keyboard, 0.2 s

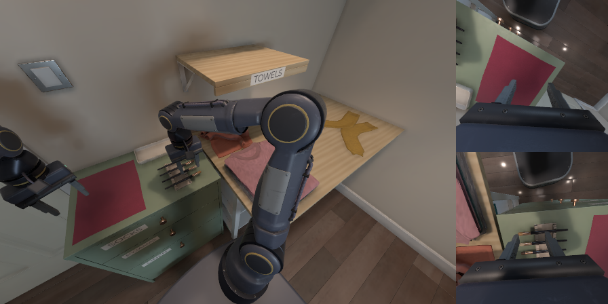R -148 456 373, 0 100 0, -84 0 -54, 53. L -468 422 214, 0 100 0, -57 0 -82, 65. Base. Head -40 45. Camera 723, 0 71 71, 100 0 0

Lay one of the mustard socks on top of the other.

R> d4 r25 w13 e5 x17 L> d37 r12 s4 q11 x28
